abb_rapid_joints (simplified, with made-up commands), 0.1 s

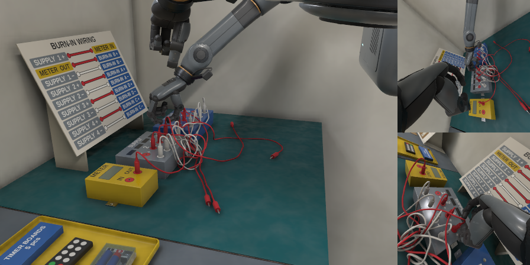R joints 83 60 -113 83 -62 11 165, 621 -141 92, 3 5 -100, 82 57 6, 3, tips 17 32 108, 25 60 109, 6 44 74, -13 40 67. L joints 52 82 -44 136 82 -52 6, 502 108 305, 17 -1 -99, -47 88 -9, 7, tips 17 -30 108, 25 -63 109, 6 -44 75, -13 -40 66. Torso joints 698. Base. Camera 252 762 424, 26 -90 -35, -96 -28 0
T_ROB_R: MoveAbsJ [83.2,60.3,-113.2,82.9,-61.5,11.4,165.4], v10, fine, tool0;
T_ROB_R: g_MoveTo 3.1;
T_ROB_R: Set_thumb [16.8,32.5,107.8];
T_ROB_R: Set_index [25.2,60.4,109.1];
T_ROB_R: Set_middle [5.6,43.7,74.5];
T_ROB_R: Set_ring [-13.1,40.2,66.5];
T_ROB_L: MoveAbsJ [52.3,81.6,-43.9,135.6,82.3,-51.8,5.6], v10, fine, tool0;
T_ROB_L: g_MoveTo 7.2;
T_ROB_L: Set_thumb [17.4,-29.9,107.9];
T_ROB_L: Set_index [25.4,-63.1,109.1];
T_ROB_L: Set_middle [5.6,-44.1,75.0];
T_ROB_L: Set_ring [-13.1,-40.3,66.5];
Set_torso [698.5];
Set_base [0.0,0.0,0.0];

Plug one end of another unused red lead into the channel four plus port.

T_ROB_R: MoveAbsJ [83.6,60.2,-113.8,83.2,-61.8,11.2,166.1], v30, fine, tool0;
T_ROB_R: g_MoveTo 0.0;
T_ROB_R: Set_thumb [17.8,34.5,106.8];
T_ROB_R: Set_index [25.2,58.4,108.1];
T_ROB_R: Set_ring [-13.1,40.0,66.5];
T_ROB_L: MoveAbsJ [52.3,81.6,-43.9,135.6,82.2,-51.8,5.6], v10, fine, tool0;
T_ROB_L: g_MoveTo 7.5;
T_ROB_L: Set_thumb [17.3,-29.9,107.9];
T_ROB_L: Set_index [25.7,-63.4,109.0];
T_ROB_L: Set_middle [5.6,-43.9,74.7];
T_ROB_L: Set_ring [-13.2,-40.6,66.4];
